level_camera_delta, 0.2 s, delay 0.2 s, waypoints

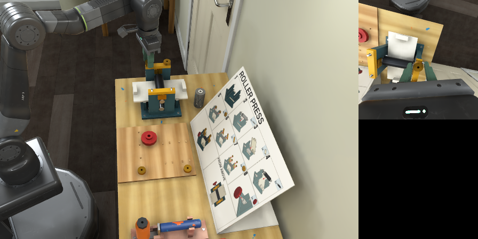R -73 785 912, 0 100 -1, -43 0 90, 31. Base. Camera 937, 4 77 63, 100 -5 0

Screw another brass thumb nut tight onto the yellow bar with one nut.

R500500500500501500469 B500500500
